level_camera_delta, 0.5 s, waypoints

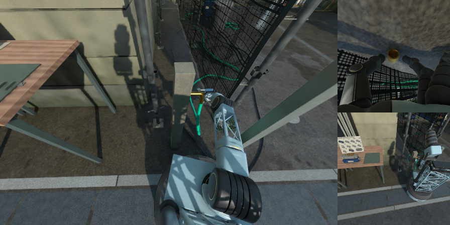R 483 1127 939, 31 86 41, -73 -7 68, 45, tips 0 -35 176, 30 124 157, 0 33 178, -30 125 157. Base. Camera 1166, 0 82 57, 100 0 0

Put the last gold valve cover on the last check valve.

R505514505500501500485t500508500i500501500m500492500r500500500 B500500500
